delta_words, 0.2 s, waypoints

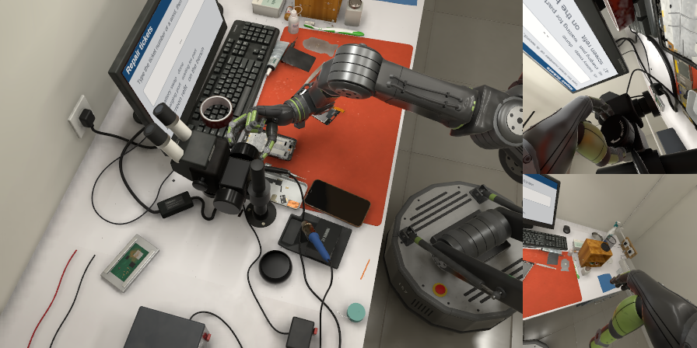R 466 712 963, 0 100 0, -49 0 87, 96, tips 15 -12 123, 21 106 124, 4 106 125, -13 107 122, -28 104 102. L -65 1012 649, -40 8 -91, 90 21 -38, 61, tips 17 -10 125, 25 -86 125, 7 -85 125, -10 -42 56, -22 -42 51. Camera 1926, -3 87 50, 100 3 0

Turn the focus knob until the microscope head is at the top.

R right 0 tipaway 0 L left 1 down 1 tipnear 1 tipright 2 open 8t500504500i500494500m500494500r500500500l500500500
